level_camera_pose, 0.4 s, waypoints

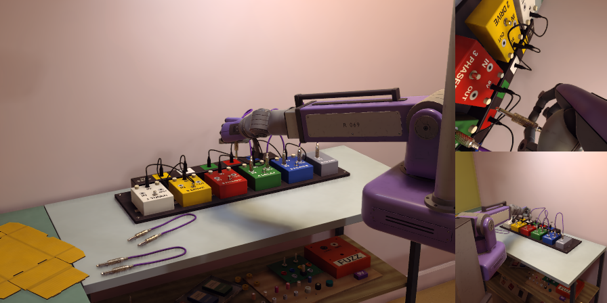R 15 621 1827, 19 48 86, -98 3 20, 0, tips 19 36 104, 22 58 104, 7 32 70, -8 28 64, -17 31 56. Base. Camera 797, -1 34 94, 100 2 0
R504655707519548586402503520000t500500500i500500500m500500500r500500500l500500500 B500500500

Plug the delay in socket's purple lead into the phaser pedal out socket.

R500665707523538590403500524000t503516490i501484489r500500499l501500501
